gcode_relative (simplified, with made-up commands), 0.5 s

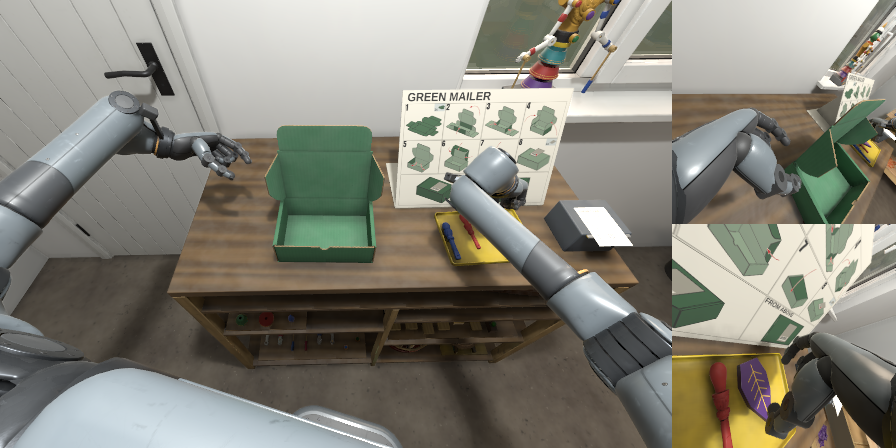R 683 -256 844, -14 -32 -94, 88 -48 4, 39, tips 17 8 116, 27 84 117, 6 44 75, -13 40 67. L 561 373 956, -17 -84 -52, -97 6 22, 28, tips 17 -15 124, 26 -77 125, 6 -43 75, -13 -41 67. Base. Head 15 52. Camera 123 20 1404, 59 16 -79, 26 -97 0

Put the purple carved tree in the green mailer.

T1 G91 G1 X-0.5 Y-0.5 Z-6.2 A-0.1 B-0.2 C-20.2 S39.4
T2 G91 G1 X0.0 Y0.0 Z0.0 A0.0 B0.0 C0.0 S28.2
